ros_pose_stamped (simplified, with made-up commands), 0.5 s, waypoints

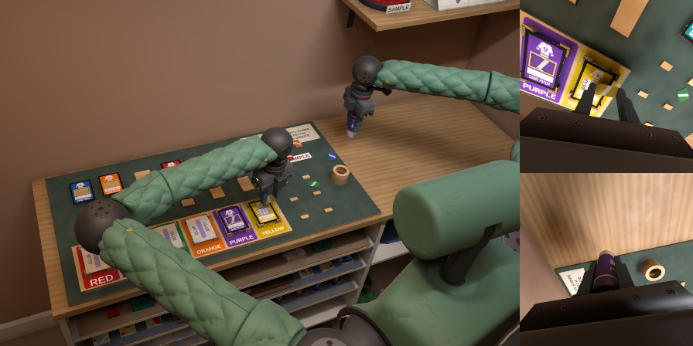R 724 -481 122, 0 0 -100, -98 22 0, 29. L 647 -89 68, 1 0 -100, 4 -100 0, 37. Base. Camera -132 600 1163, 55 -46 -69, -58 -81 7
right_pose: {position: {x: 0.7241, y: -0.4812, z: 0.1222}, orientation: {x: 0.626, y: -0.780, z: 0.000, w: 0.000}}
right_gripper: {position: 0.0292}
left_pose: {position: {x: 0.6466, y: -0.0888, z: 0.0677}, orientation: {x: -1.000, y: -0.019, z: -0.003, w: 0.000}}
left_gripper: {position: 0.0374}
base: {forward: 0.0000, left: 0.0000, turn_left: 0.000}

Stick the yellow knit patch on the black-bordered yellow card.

right_pose: {position: {x: 0.7241, y: -0.4812, z: 0.1223}, orientation: {x: 0.626, y: -0.780, z: 0.000, w: 0.000}}
right_gripper: {position: 0.0211}
left_pose: {position: {x: 0.6351, y: -0.0623, z: 0.0509}, orientation: {x: -0.994, y: 0.106, z: 0.002, w: -0.001}}
left_gripper: {position: 0.0353}
